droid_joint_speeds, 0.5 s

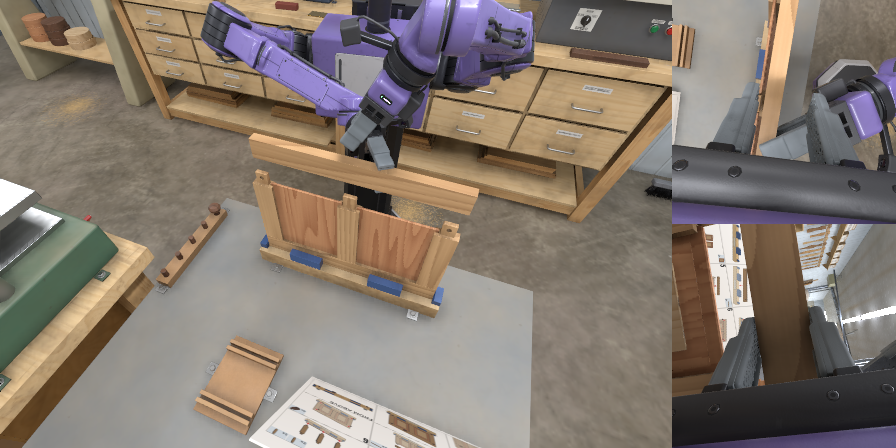R joints 123 16 66 109 -5 69 6, 578 100 343, 90 43 0, 0 0 100, 45. L joints 126 13 75 42 105 121 -101, 572 47 423, -6 -49 -87, -99 13 0, 44. Torso joints 689. Base. Camera 1030 127 752, -61 -16 -78, -24 97 -1

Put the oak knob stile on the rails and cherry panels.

[0.00, -0.01, 0.00, -0.01, 0.01, 0.00, -0.01, 0.63, -0.02, -0.03, -0.01, -0.02, -0.01, -0.01, -0.02, 0.53, 0.000, 0.000, 0.000, 0.000]
